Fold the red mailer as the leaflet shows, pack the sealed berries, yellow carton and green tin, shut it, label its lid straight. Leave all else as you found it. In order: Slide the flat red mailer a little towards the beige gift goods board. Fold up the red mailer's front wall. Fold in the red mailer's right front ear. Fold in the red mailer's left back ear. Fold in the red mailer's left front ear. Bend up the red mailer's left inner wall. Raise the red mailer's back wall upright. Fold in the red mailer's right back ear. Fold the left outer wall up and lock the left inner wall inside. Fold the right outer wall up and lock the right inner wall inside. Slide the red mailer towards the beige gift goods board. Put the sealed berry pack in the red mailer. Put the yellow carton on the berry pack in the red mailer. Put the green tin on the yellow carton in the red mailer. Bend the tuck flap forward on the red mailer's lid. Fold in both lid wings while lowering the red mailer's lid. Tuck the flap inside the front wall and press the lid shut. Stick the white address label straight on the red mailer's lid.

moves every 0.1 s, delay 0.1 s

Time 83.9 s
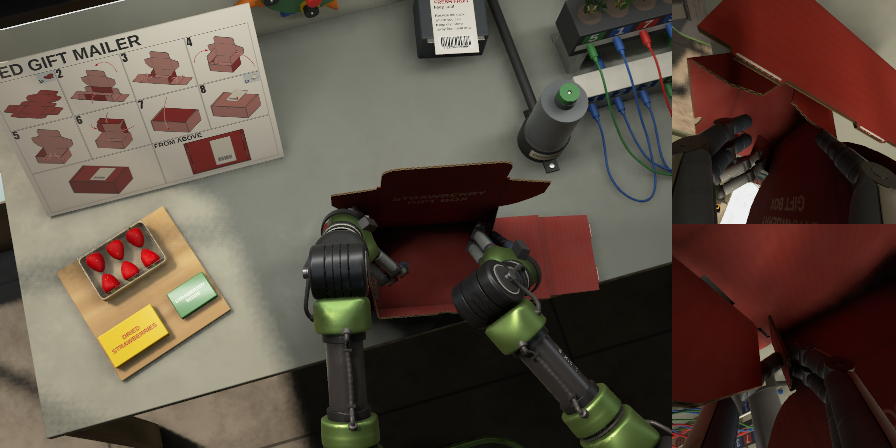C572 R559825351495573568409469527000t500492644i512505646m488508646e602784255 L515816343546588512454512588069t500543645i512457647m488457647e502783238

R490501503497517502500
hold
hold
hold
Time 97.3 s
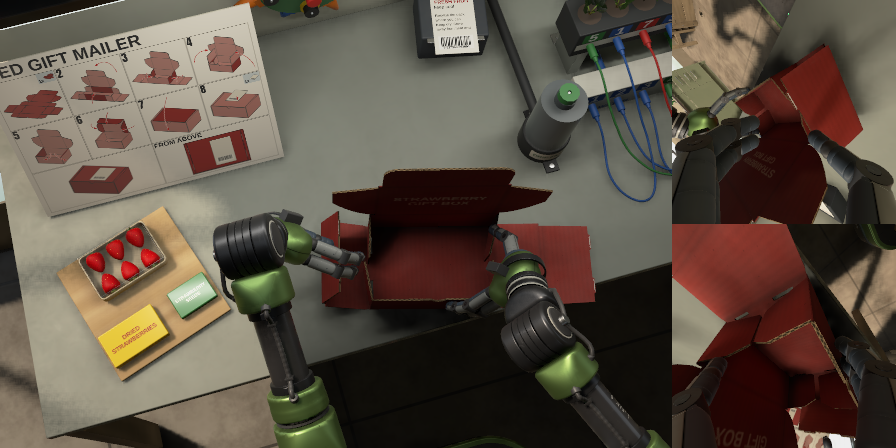C572 R553822335466588534455517412121t500428645i512563648m488569647e619784235 L496804338571570501442558556053t500535645i512466646m488466646e494779249

Rt500506502i500502499m500497501 L470530495478480486500t500495500
Rt500505502m500498501 L468537495477478485500t500497500i500503500m500503500
Ri500502500 L467543496476477484500t500497500i500503500m500503500
Rt500504501i500502499m500498500 L468545497477477484500t500491498i500508499m500508499
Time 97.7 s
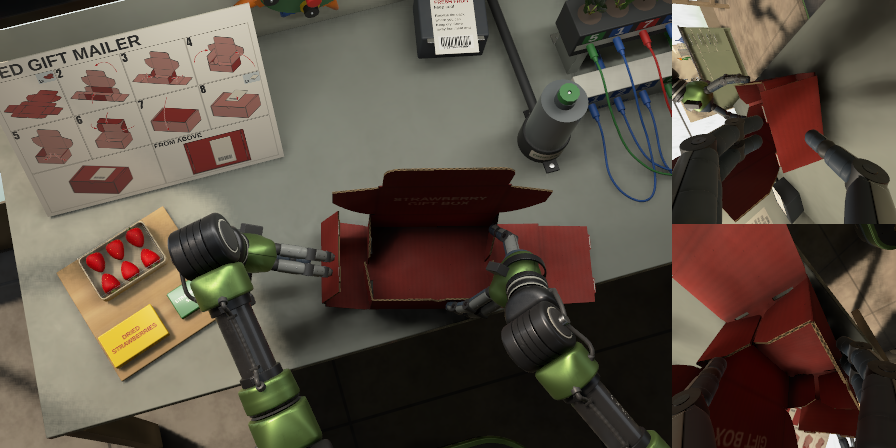C572 R553822335466588534455517412123t500427644i512565648m488569647e619784235 L486814337582557503444579526045t500532645i512469646m488469646e488777253

L478533498483483489500t500497500i500502500m500502500
L489518498490491494500t500491498i500507499m500507499
Ri500501500 L497506499t500503501i500498501m500498501
Rt500505502m500499501
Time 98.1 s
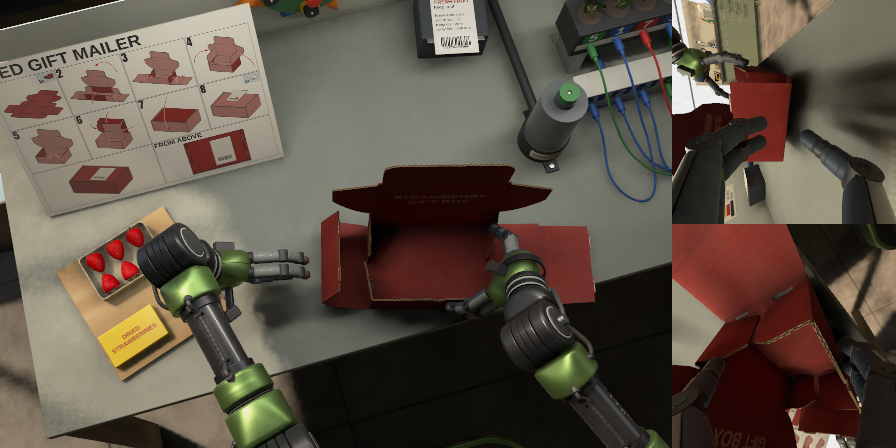C572 R553822335466588534455517412125t500426643i512566647m488569646e619784235 L479824336588547508452588500032t500524644i512475646m488475646e481773257

hold
Li500498500m500498500
hold
L503501500
L511507501500500497500
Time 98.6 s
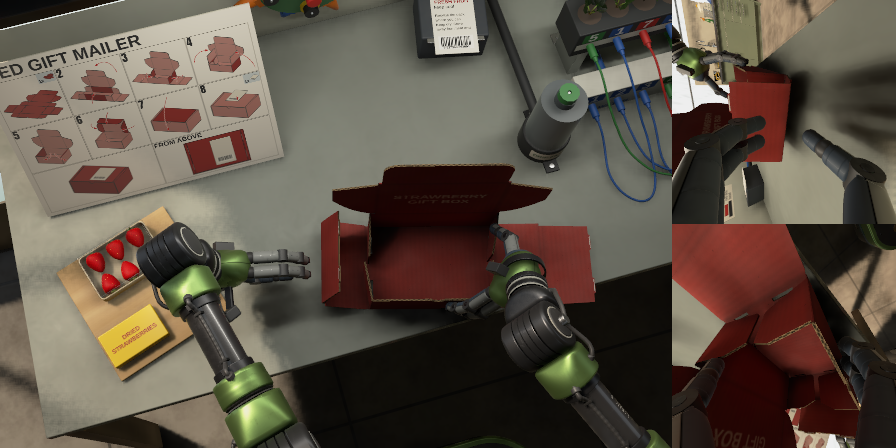C572 R553822335466588534455516412126t500425643i512567647m488570647e619784235 L479824337587548508452588500041t500529645i512472647m488472647e481773258

L520512502500499494500
L528513503500499492500
L531509502500499492500
L531504501501499492500
